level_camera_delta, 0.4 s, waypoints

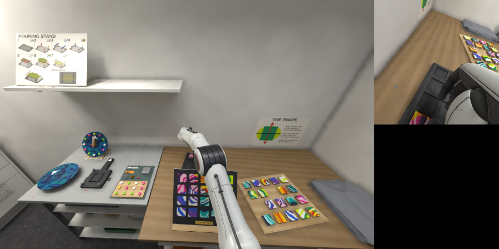R 118 740 755, -2 97 25, 97 7 -22, 27, tips 24 32 155, 23 100 157, 9 62 105, -14 57 93, -30 56 85. Base. Camera 792, 0 50 87, 100 0 0

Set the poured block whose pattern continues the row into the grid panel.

R575491438501501500499t500501500i500500500m499500500r500501501l500500499 B500500500
